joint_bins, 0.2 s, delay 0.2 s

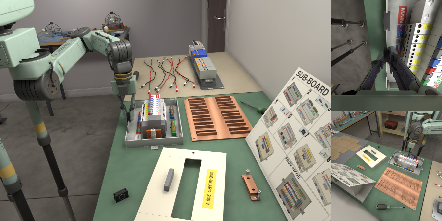R joints -82 100 76 141 -107 -91 28, 513 42 52, 0 -1 -100, 100 1 0, 12. Torso joints 614. Base. Camera 664 -850 527, -1 88 -47, 100 -3 -6

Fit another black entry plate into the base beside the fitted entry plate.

128 128 128 128 128 128 128 0 128 128 128 128
